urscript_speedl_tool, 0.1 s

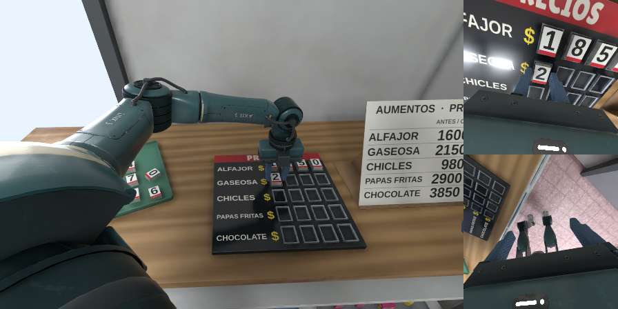R 335 236 113, 0 100 0, 76 0 -64, 110. L 130 471 463, 1 100 1, 100 -1 5, 36. Base. Head 40 40. Camera 510, 0 64 77, 100 0 0

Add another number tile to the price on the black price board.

speedl(in_tool([0.000, 0.000, 0.000, 0.00, 0.00, 0.00]), a=5) # right
rq_move(0) # right
speedl(in_tool([0.005, -0.002, -0.058, 0.00, 0.00, 0.00]), a=5) # left
rq_move(172) # left
set_base([0.000, 0.000, 0.00])
set_head([0.00, 0.00])
